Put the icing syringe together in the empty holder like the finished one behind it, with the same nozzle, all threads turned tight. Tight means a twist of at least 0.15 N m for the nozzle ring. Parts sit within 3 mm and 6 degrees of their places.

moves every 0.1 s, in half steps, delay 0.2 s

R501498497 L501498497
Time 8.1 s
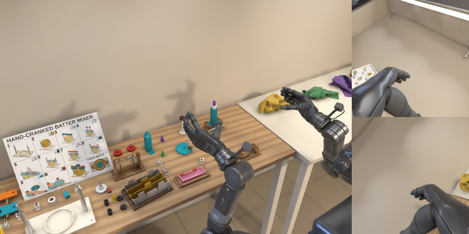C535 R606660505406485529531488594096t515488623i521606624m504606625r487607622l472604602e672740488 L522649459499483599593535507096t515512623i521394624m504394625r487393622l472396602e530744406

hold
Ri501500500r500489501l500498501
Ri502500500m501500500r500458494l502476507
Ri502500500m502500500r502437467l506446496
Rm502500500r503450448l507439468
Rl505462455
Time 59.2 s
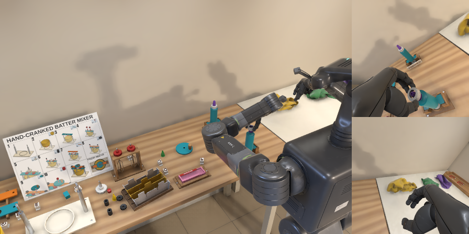C535 R643692559473595517535493593030t515524624i523569625m506569626r490540566l479539560e709690502 L584718534500600500556500417024t515474624i524434626m505436625r490457556l478459551e533678467

L499510498
L499508498
hold
hold
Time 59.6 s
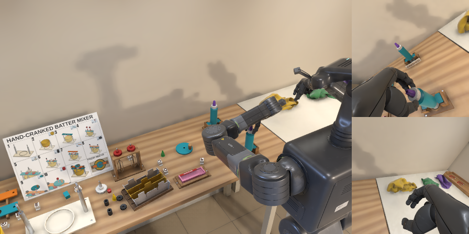C535 R643692559473595517535493593030t515524624i523569625m506569626r490540566l479539560e709690502 L584722534500600500556500417024t516474624i524434626m505437625r490457556l478459551e533680467

L498500496500516500500
L498500496500536500500t501483495i498512496m501505498
L498500496497568499500t500485496i498511497m501504498e448490479
L498500496497594499500t500482495i498512496m501505498
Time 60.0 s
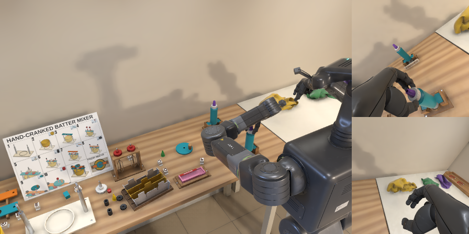C535 R643692559473595517535493593030t515524624i523569625m506569626r490540566l479539560e709690502 L585722534500600500550500413024t516474624i524434626m505437625r490457556l478459551e533681466

L498500496500606500500t501480494i498513496m500507497
L498502496502608499500t501479494e446486470
L498500496501602497500
L497500497499590498500e481484491
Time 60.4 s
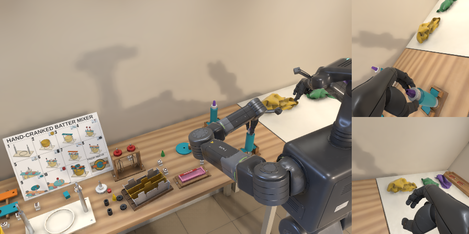C535 R642692559473595517535493593030t515524624i523569625m506569626r490540566l479539560e709690502 L585722534499600499485499401024t516474624i525434625m506437625r490457556l478459551e521679461

L497502497500586500500
L497502497500586500500e512498508
L498502496499586498500
L498502494498590501500
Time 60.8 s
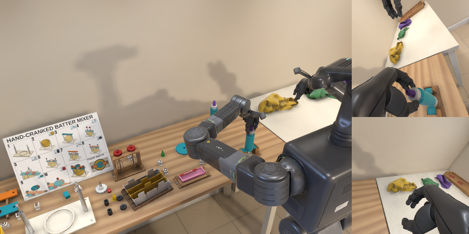C535 R643692559473595517535493593030t515524624i523569625m506569626r490540566l479539560e709690502 L585722534499600500427500431024t516474624i525434625m506437625r490457556l478459551e516676458

L498502494498598501500
L498504494499592498500t500489498i499507498m500504499
L500504494499576498500t501500500i500500501m500501500e577478539
L498502494498550501500t500501500i500499500m500499500
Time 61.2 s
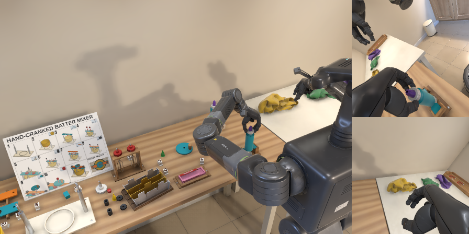C535 R643692559473595517535493593030t515524624i523569625m506569626r490540566l479539560e709690502 L585722534500600500401500490024t515474624i525434625m506437625r490457556l478459551e525677464

L496502495499522503500t500501500i500499500m500498500
L498500494501498502500t500502500i500498499m500497500
L498498496500478500500t500503500i500498500m500497500
L498498496500452500500t500506500i499493500m500491500r500502504l500500502
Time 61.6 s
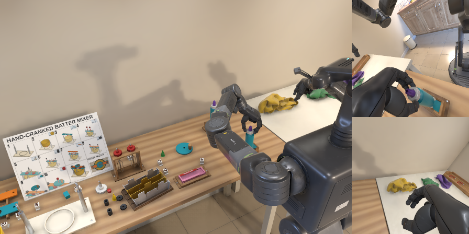C535 R643692559473595517535493593030t515524624i523569625m506569626r490540566l479539560e709690502 L585723534500600500402500519028t516476624i525432626m505435625r490457556l478459551e536674470

L498498496500424500500t500504500i499495500r500501503l500501503
L498498496500408500500t500502500m501495500r500502507l501502506e419498458
L500496496502410499500r500501504l500501504
L501496497502414499500r500500504l500500503
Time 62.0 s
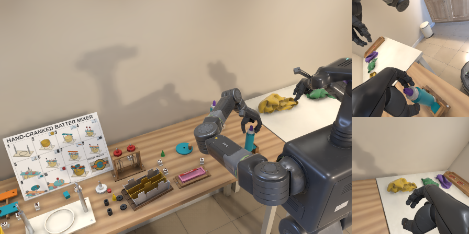C535 R643692559473595517535493593030t515524624i523569625m506569626r490540566l479539560e709690502 L584723534499600500402499478040t515481624i524426625m505426625r490458559l478459553e526676465

L503496497499418498500r500500502l500500502e474488485
L503498497499420498500r500500502e491520489
L501498497500418500500r500500502l500500502e506528498
L497498499500410500500r500500502l501500501
